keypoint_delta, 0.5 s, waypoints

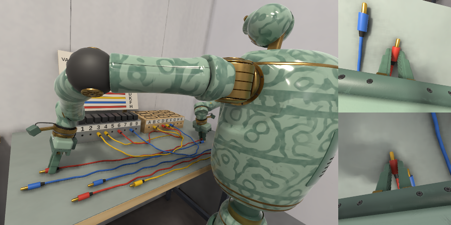R 268 363 974, 28 93 24, 64 1 -77, 15. L -345 364 495, -20 97 -16, -63 0 78, 15. Base. Camera 378, 3 23 97, 99 -15 0

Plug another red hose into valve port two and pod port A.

R442429509477500504469500539 L500429537503499515471499530 B500500500
